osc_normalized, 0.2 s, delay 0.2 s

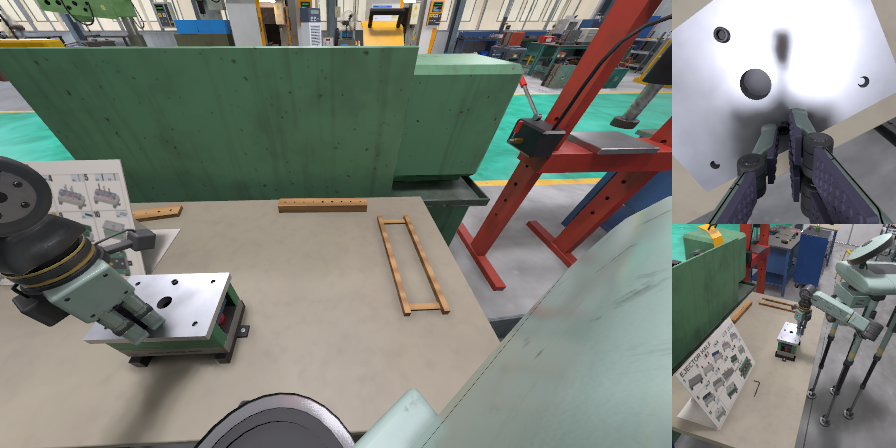R 524 114 154, 0 0 -100, -90 -43 0, 8. Base. Camera 224 -48 504, 61 -42 -67, -57 -82 0

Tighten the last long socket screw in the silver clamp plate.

[0.004, -0.001, -0.006, -0.001, -0.002, -0.058, 1.00, 0.000, 0.000, 0.000]
